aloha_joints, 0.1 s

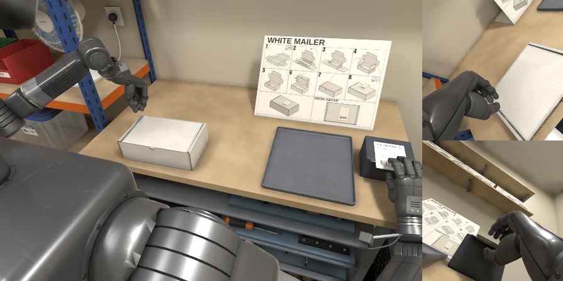R joints 16 42 1 46 3 60 43, 539 -548 925, 98 16 -14, 14 2 99, 28, tips 15 25 124, 21 68 125, 4 68 125, -13 69 121, -27 70 109. L joints 69 42 -53 95 61 -85 24, 544 207 1003, -13 4 -99, -94 31 14, 5, tips 15 -37 124, 21 -57 125, 4 -57 126, -12 -57 122, -27 -60 109. Torso joints 308. Base. Camera -103 -316 1470, 72 31 -62, 34 -94 -7
[1.204, 0.729, -0.922, 1.652, 1.073, -1.491, 0.417, 0.05, 0.015, -0.037, 0.124, 0.021, -0.057, 0.125, 0.004, -0.057, 0.126, -0.012, -0.057, 0.122, -0.027, -0.060, 0.109, 0.277, 0.729, 0.026, 0.806, 0.053, 1.055, 0.759, 0.29, 0.015, 0.025, 0.124, 0.021, 0.068, 0.125, 0.004, 0.068, 0.125, -0.013, 0.069, 0.121, -0.027, 0.070, 0.109, 0.308, 0.000, 0.000, 0.000]

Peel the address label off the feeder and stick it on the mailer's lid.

[1.204, 0.729, -0.922, 1.651, 1.073, -1.491, 0.417, 0.05, 0.015, -0.037, 0.124, 0.021, -0.057, 0.125, 0.004, -0.057, 0.125, -0.012, -0.058, 0.122, -0.027, -0.060, 0.109, 0.277, 0.729, 0.026, 0.807, 0.053, 1.054, 0.759, 0.20, 0.015, 0.030, 0.124, 0.021, 0.065, 0.125, 0.004, 0.063, 0.125, -0.013, 0.064, 0.121, -0.027, 0.065, 0.109, 0.308, 0.000, 0.000, 0.000]
